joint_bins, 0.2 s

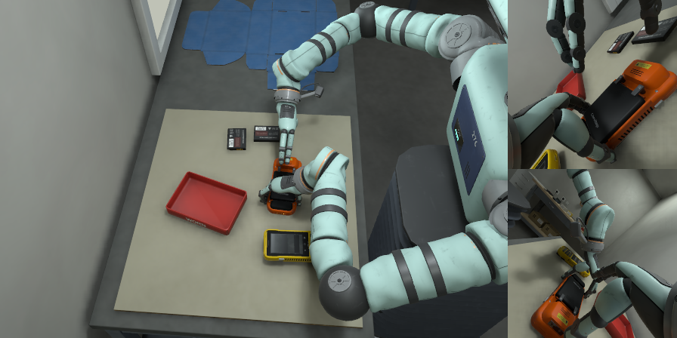R joints 50 59 -46 105 128 -54 -38, 457 -96 95, 3 39 -92, 8 92 39, 81, tips 13 -11 103, 18 89 104, 4 90 105. L joints 74 33 -78 110 64 -101 122, 463 6 24, 0 0 -100, -100 9 0, 68, tips 12 0 105, 18 -80 106, 3 -80 105. Torso joints 242. Base. Camera 465 594 981, 7 -58 -81, -100 -7 -3

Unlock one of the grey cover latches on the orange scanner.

128 125 127 126 126 129 128 255 128 128 128 128 128 128 128 128 128 127 128 128 127 127 129 127 167 128 128 128 128 128 128 128 128 128 128 128 128 128
